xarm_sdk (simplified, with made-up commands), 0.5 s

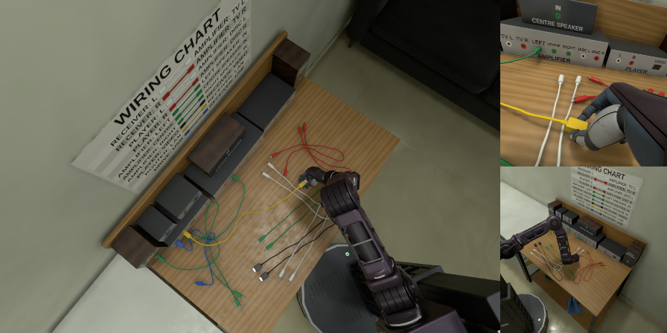R 106 -570 40, 49 12 -86, 22 -97 -1, 5, tips 13 27 105, 13 52 106, 5 37 56, -8 34 49, -18 34 45. Base. Camera 383 -435 1240, -9 -23 -97, -92 38 0
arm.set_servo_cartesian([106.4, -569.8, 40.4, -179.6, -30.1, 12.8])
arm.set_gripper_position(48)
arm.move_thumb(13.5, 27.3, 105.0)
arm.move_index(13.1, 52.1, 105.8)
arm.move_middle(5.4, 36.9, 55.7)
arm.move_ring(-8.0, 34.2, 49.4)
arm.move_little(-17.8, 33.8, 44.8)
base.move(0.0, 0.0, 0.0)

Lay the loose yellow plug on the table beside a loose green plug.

arm.set_servo_cartesian([106.4, -569.6, 110.9, -179.7, -30.1, 12.8])
arm.set_gripper_position(0)
arm.move_thumb(14.6, 36.5, 101.9)
arm.move_index(14.1, 42.1, 102.7)
arm.move_middle(5.4, 37.3, 54.1)
arm.move_ring(-8.8, 35.5, 48.3)
arm.move_little(-17.8, 34.8, 43.8)
base.move(0.1, 0.0, 0.0)
